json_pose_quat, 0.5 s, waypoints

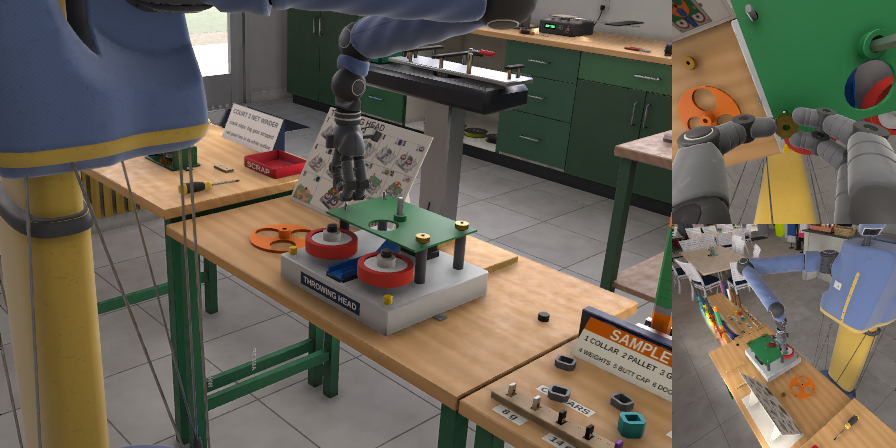R 522 -139 945, 1 0 -100, -27 -96 0, 16, tips 0 -20 157, 15 19 160, -15 18 159. Base. Camera -516 -1518 1548, 55 75 -36, 81 -58 3
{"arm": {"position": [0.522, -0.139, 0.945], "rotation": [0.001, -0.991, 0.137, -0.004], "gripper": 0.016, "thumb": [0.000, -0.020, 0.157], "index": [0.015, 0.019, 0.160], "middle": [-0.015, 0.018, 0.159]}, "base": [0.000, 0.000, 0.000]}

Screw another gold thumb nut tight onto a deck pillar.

{"arm": {"position": [0.524, -0.138, 0.938], "gripper": 0.001, "thumb": [0.000, -0.009, 0.152], "index": [0.015, 0.007, 0.154], "middle": [-0.015, 0.008, 0.154]}}
